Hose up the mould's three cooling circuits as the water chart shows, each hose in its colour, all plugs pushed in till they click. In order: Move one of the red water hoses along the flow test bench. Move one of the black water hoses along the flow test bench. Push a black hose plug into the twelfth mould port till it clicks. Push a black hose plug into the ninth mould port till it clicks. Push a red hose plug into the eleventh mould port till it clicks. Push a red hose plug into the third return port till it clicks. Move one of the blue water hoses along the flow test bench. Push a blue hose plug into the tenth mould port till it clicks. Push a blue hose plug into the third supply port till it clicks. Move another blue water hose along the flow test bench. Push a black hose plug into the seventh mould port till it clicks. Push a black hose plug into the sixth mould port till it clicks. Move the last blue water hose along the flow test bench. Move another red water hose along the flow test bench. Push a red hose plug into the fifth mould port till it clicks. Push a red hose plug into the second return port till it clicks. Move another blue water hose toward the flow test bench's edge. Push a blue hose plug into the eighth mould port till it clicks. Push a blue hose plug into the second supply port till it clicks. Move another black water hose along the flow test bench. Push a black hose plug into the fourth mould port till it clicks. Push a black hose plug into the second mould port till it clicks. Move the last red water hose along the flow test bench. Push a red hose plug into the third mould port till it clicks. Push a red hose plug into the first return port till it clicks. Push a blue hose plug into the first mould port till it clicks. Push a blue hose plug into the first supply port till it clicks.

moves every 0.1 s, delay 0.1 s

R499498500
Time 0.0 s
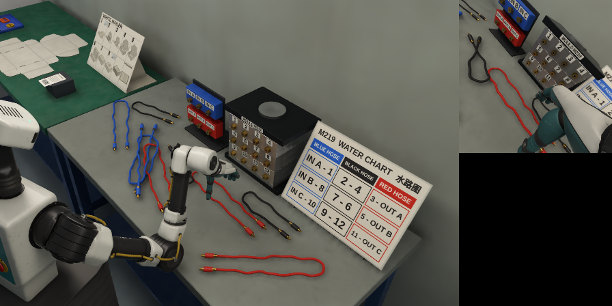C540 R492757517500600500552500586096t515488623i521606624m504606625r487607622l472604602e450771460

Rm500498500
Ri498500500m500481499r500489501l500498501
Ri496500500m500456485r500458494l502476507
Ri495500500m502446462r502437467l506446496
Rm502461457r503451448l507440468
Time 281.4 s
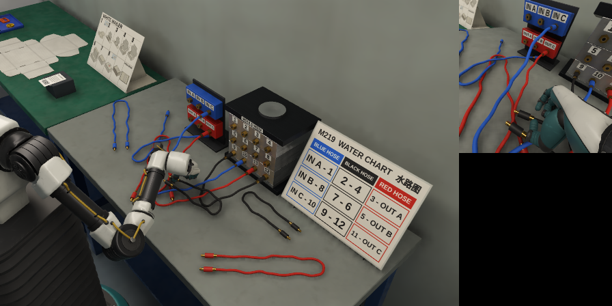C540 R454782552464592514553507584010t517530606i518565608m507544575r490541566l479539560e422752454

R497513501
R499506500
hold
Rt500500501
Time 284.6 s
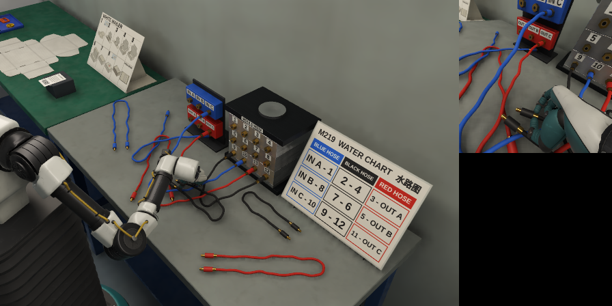C540 R461784548464592513553509584003t517533607i519557609m507545563r490543556l478542551e427746450

R502481498
R500476499
R499478500
R499486501
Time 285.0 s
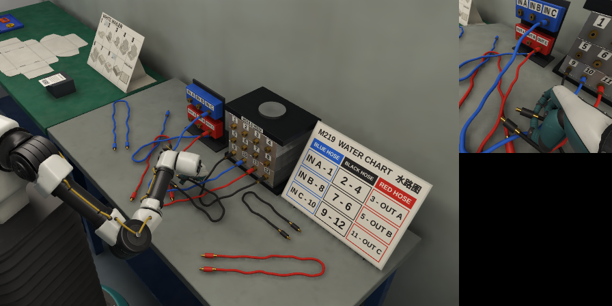C540 R462776547464592513553509584003t517533607i519557609m507545563r490543556l478542551e432740448

R499495501
hold
hold
R505496497500502500500
R512494494500504500500
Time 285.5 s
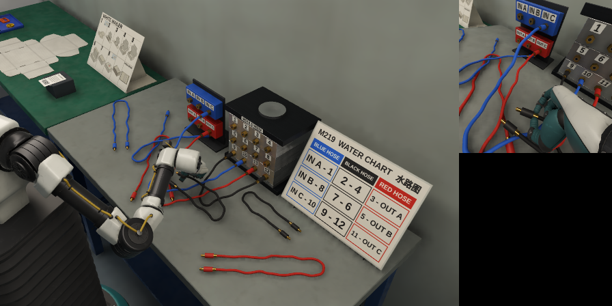C540 R462775547464592513553509584003t517533607i519557609m507545563r490543556l478542551e433739447

R516493495501509500500
R517494497501514500500
R517494499501516500500
R516494499502517500500
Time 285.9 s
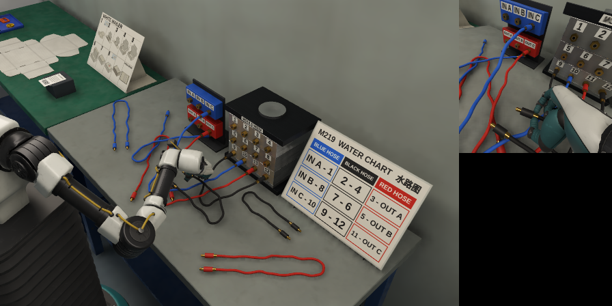C540 R469773545466592519565508575003t517533607i519557609m507545563r490543556l478542551e434735445

R516494499502519500500
R514494499502519500500
R513495500502518500500
R513495500501518500500
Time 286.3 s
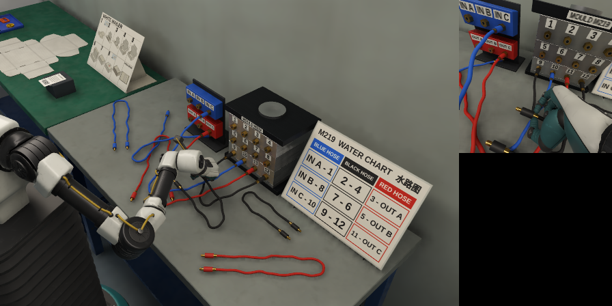C540 R476770545472591530583507556003t517533607i519557609m507545563r490543556l478542551e434736444

R513495499501518500500
R513495499502519499500
R512495500502518499500
R511495500501518499500
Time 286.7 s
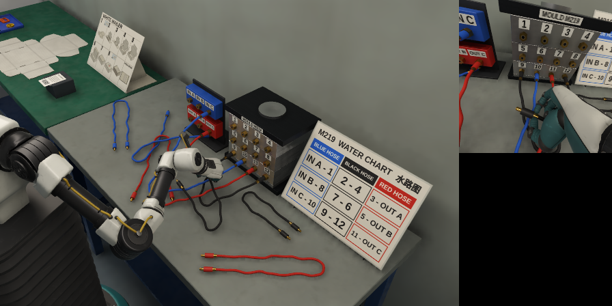C540 R483769545482590539595506532003t517533607i519557609m507545563r490543556l478542551e431741448

R510495500501518499500
R510496500502518499500
R511496500502518499500
R511496500501518499500
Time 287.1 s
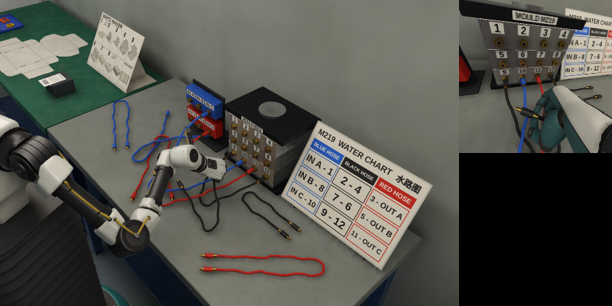C540 R488768545493589545600504506003t517533607i519557609m507545563r490543556l478542551e427748455

R511495500501519499500
R511495500501518499500
R511495501501518499500
R511495501501518498500
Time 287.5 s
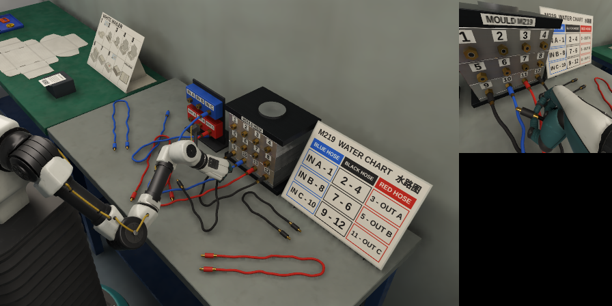C540 R494766545506588547598504480003t517533607i519557609m507545563r490543556l478542551e423753466

R512495501501518498500
R513496501501519498500
R513496501500519498500
R512496502500518498500
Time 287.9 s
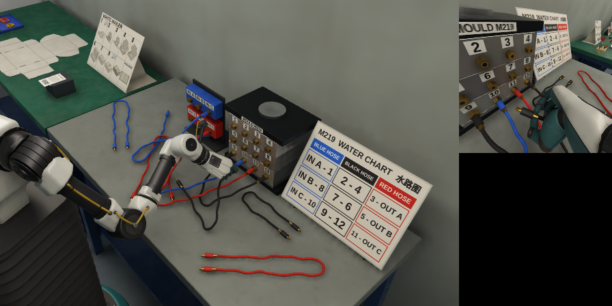C540 R500765545521587544589502455003t517533607i519557609m507545563r490543556l478542551e420755479

R513496503501518498500
R514498504501518498500
R514499505500516499500
R512499506500513499500
